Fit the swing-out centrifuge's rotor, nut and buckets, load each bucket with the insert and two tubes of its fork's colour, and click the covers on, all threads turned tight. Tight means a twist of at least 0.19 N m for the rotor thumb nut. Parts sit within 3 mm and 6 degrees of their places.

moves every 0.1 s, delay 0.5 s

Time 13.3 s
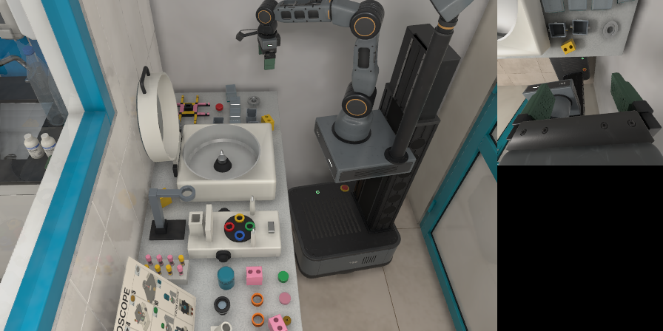C549 R511731586500600500482500598094e590672557

hold
R500497500
R500491500e500491500
R500483500e500482500
R500477500e500477500
R500473500e500478500
R500474500e500478500
R500477500e500478500
R500479500e500478500
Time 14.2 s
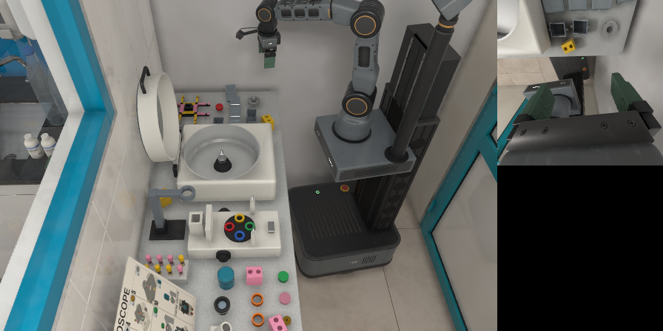C549 R511726586500600500482500598094e590669557

R500479500e500479500
R500481500e500479500
R500487500e499479500
R500494500
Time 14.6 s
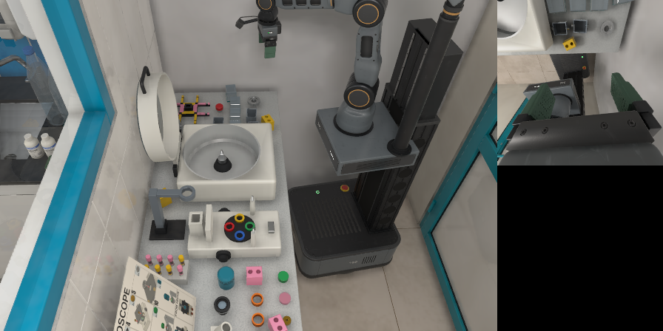C549 R511714586500600500482500598094e590659557

hold
R500500500
hold
hold
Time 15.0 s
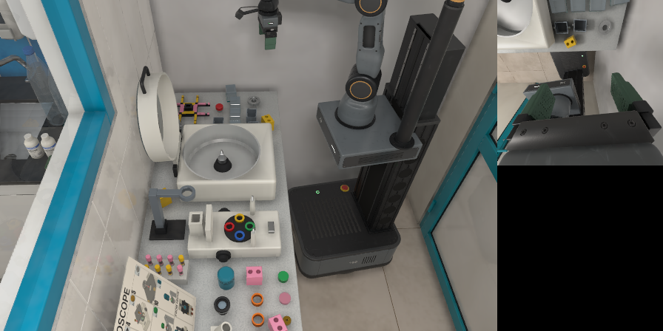C549 R511708586500600500482500598094e590650557

B501500498
B508500487
B518500469
B528499453
R498501501 B531498446
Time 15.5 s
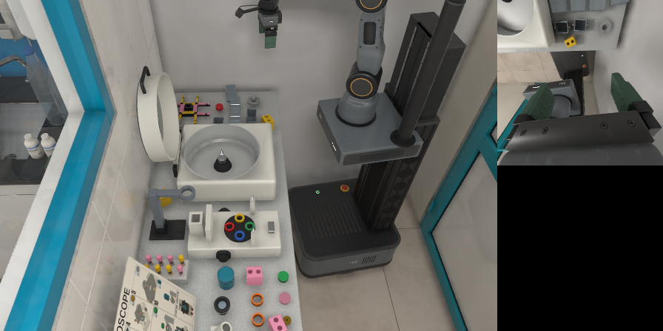C549 R511708586500600500482500598094e590649557

B528499452
B519499469
hold
R501499499
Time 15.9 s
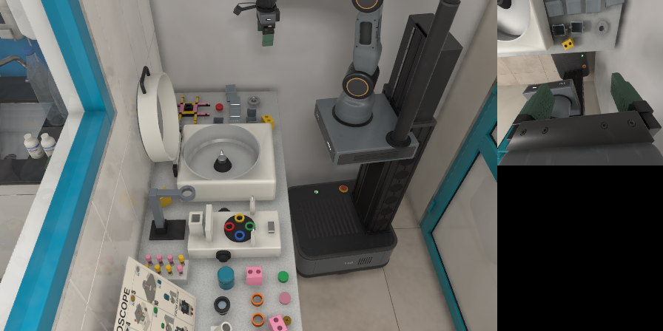C549 R507708593499600500490500599094e584649558

hold
hold
hold
hold
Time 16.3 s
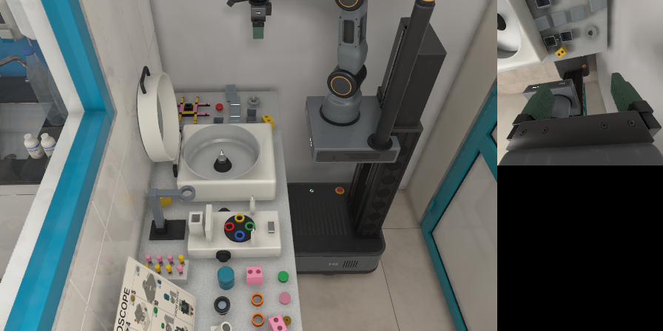C549 R502708603500600500500500600094e575649560

R494506500500500501466
R485514500
R475523499500500501500
R467530499500500502500
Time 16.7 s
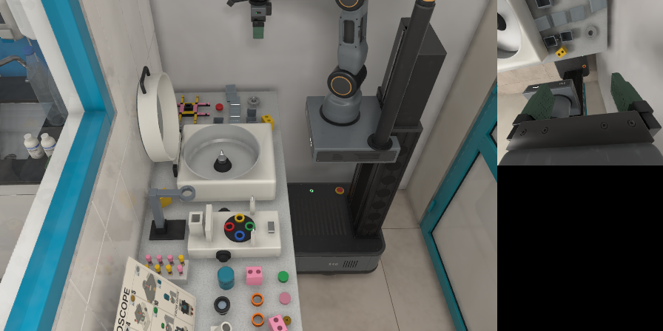C549 R503708602500600500499500600094e576649560

R460537500500500504500
R456541500500499504500
R455543499500499504500
R454543499500500504500
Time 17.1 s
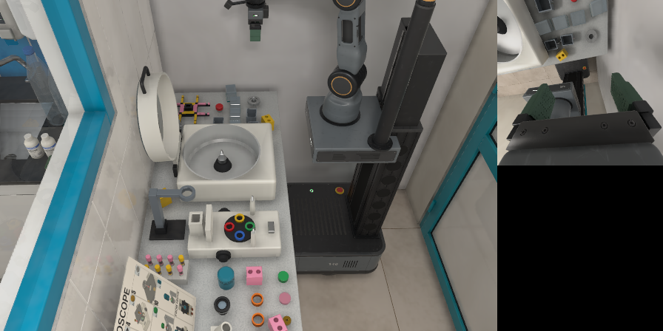C549 R497713602499600500499500600094e571650562

R454543499500500504500
R454543499500500505500
R454542499500500505500
R453543499500499504500
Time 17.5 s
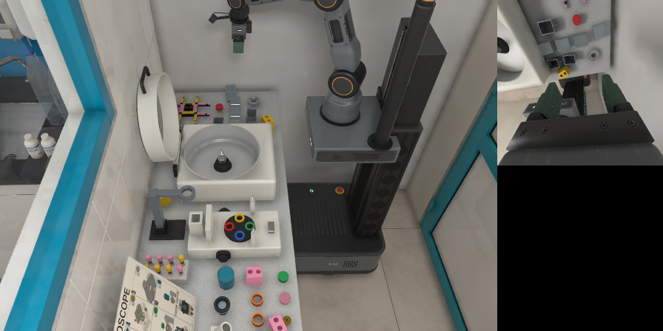C549 R479730602494600500499500600060e555655568

R454543500500499504500
R455543500500500504500
R455544500500500505500
R456546500500500504500
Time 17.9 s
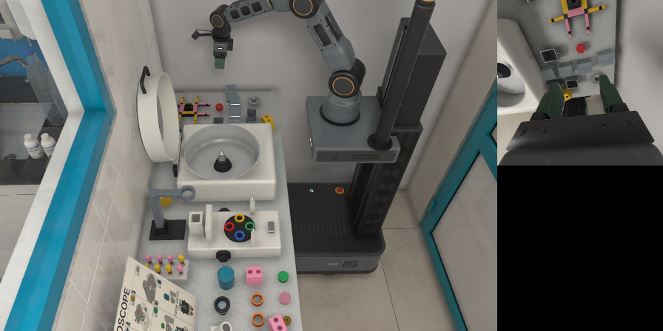C549 R460748602488599500499500600060e538666574

R462547499500500504500
R470546499
R480542500500500503500
R487536501
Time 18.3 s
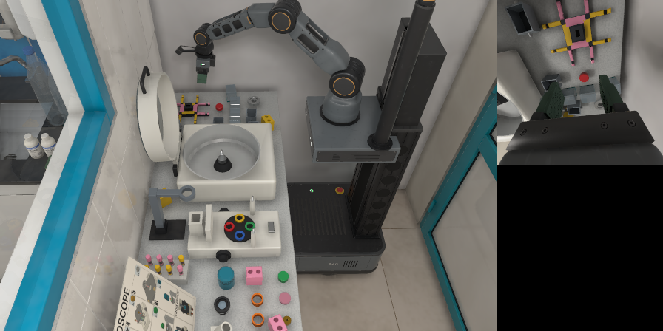C549 R440766603484599499498500600060e522684577

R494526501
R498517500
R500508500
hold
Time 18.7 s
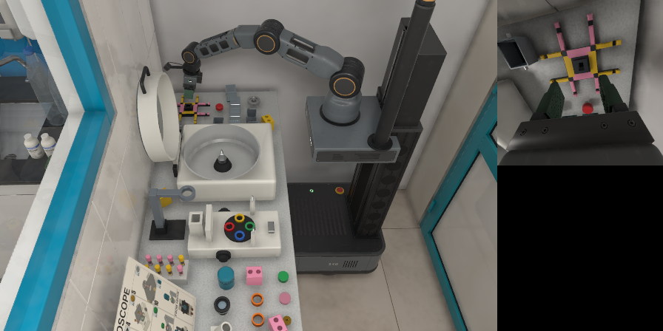C549 R427786602480598499498500600060e512705579

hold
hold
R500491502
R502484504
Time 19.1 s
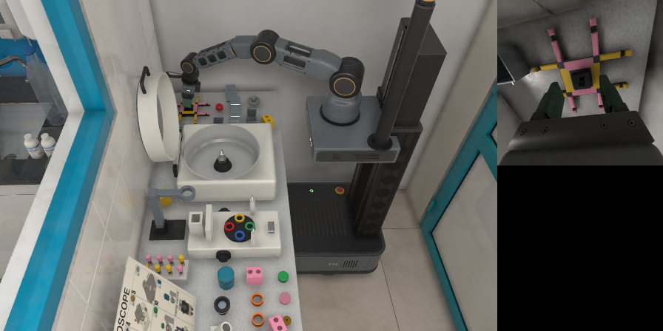C549 R426794603479598499498500600060e510712579

R506489513
R509501520
R506510517
R503512507
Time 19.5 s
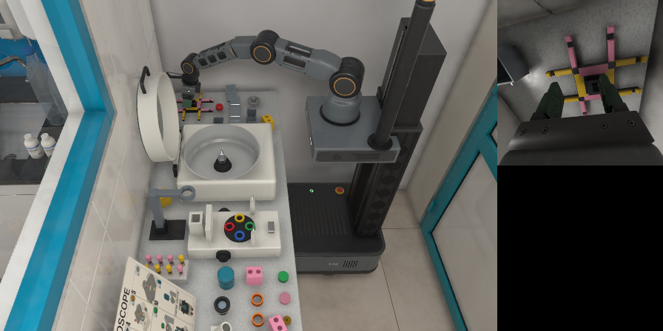C549 R426793603479598499498500600060e510711579

R501508501
R500502500501500500500
R500500500
hold
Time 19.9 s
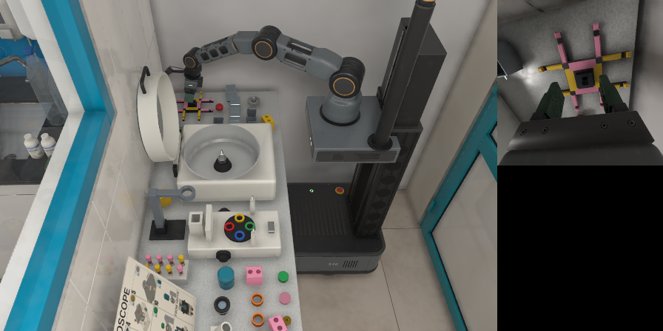C549 R428792609479598499498500600060e512709582

R500501500
R500505500
R500510499
R500513499499500500500
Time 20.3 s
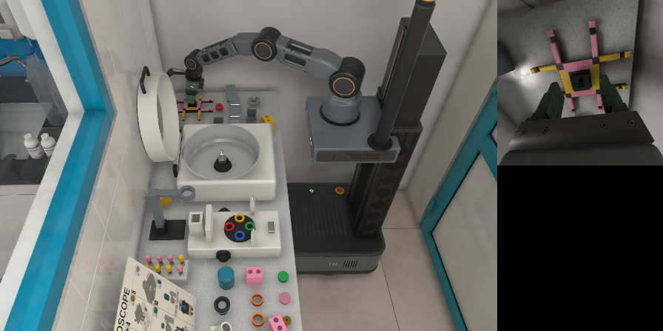C549 R429794609479598500498500600060e512710583

R500514500499500500460
R500513501
R500511500
R500505500
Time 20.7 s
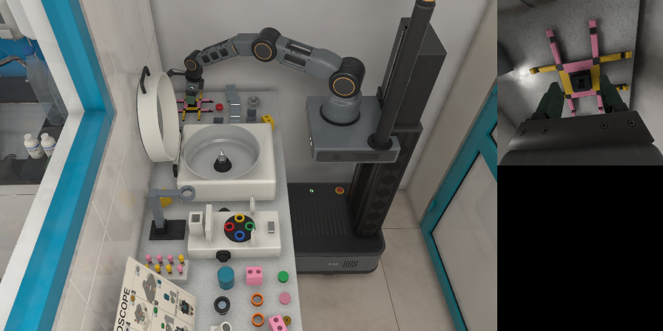C549 R429796609479598500498500600060e511712583

hold
R500500500
R500500500500500500461
hold
